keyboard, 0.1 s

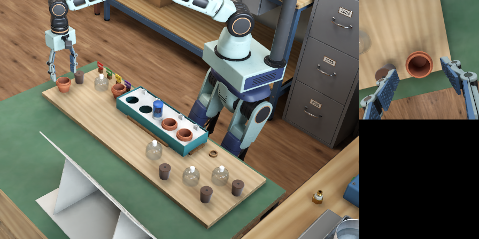R -353 1123 1621, 0 100 0, -70 0 -72, 80. Base. Camera 1230, 5 63 77, 100 -9 0

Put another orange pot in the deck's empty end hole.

-
